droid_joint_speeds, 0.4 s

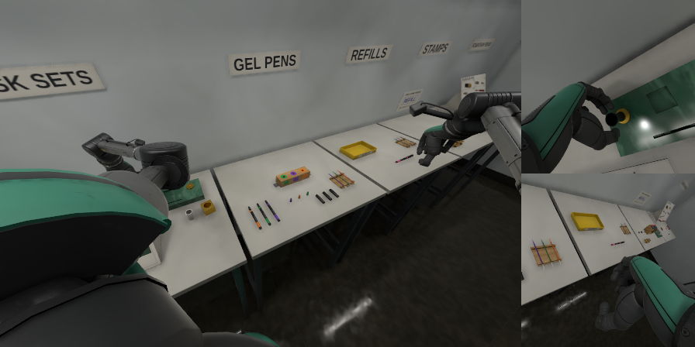R joints 81 -5 -21 26 14 -68 9, 728 -93 267, 0 -1 -100, 100 9 0, 26, tips 16 19 107, 16 76 108, 6 43 75, -10 40 66, -22 39 60. L joints 70 36 99 64 -64 -72 -35, 209 764 98, -13 -32 -94, -34 -87 34, 34, tips 15 -22 124, 24 -71 125, 6 -71 125, -10 -40 66, -21 -39 60. Torso joints 361. Base. Head 35 38. Camera 84 50 580, 63 45 -63, 57 -82 -2

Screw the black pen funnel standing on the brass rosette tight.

[0.00, 0.00, 0.00, 0.00, 0.00, 0.00, 0.00, 0.72, 0.000, 0.000, 0.000, 0.000, 0.000, 0.000, 0.000, 0.000, 0.000, 0.000, 0.000, 0.000, 0.000, 0.000, 0.000, -0.06, -0.13, -0.11, 0.02, -0.54, -0.02, 2.30, 0.65, 0.000, 0.000, 0.000, 0.000, 0.000, 0.000, 0.000, 0.000, 0.000, 0.000, 0.000, 0.000, 0.000, 0.000, 0.000, 0.001, 0.000, 0.000, 0.000, 0.00, 0.00]
